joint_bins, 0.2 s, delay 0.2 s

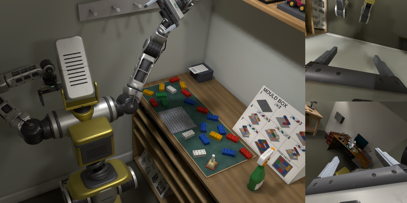R joints 156 36 -12 47 -29 99 -21, -59 -303 724, -44 89 -9, 55 35 76, 110. L joints 107 31 -83 116 -69 97 -92, 333 73 175, 0 0 -100, 0 100 0, 110. Torso joints 241. Base. Camera -1031 236 1216, 68 -38 -63, -46 -89 3

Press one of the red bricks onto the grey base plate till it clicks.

128 128 129 127 129 127 130 255 128 128 128 128 128 128 128 255 128 128 128 128
